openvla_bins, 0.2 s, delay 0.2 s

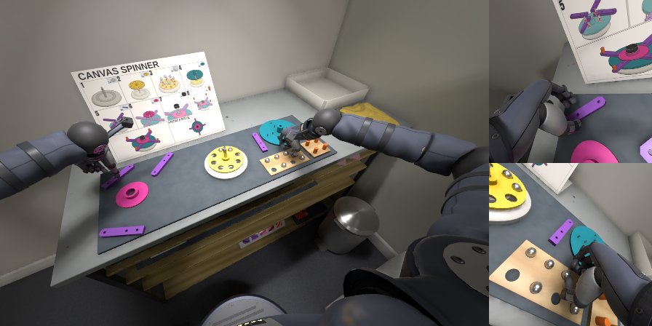R 162 -43 703, 0 68 74, -47 -65 60, 12, tips 17 28 106, 18 66 108, 6 44 74, -10 40 66, -22 39 59. L -438 27 603, 0 68 74, 88 36 -33, 32, tips 15 -23 125, 24 -70 126, 6 -70 125, -10 -40 66, -21 -39 59. Base. Camera 1363, 0 -68 -74

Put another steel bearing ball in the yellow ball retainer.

128 129 129 128 128 128 31 128 128 128 128 128 128 128 128 128 128 128 128 128 128 128 128 128 128 128 128 128 85 128 128 128 128 128 128 128 128 128 128 128 128 128 128 128 128 128 128
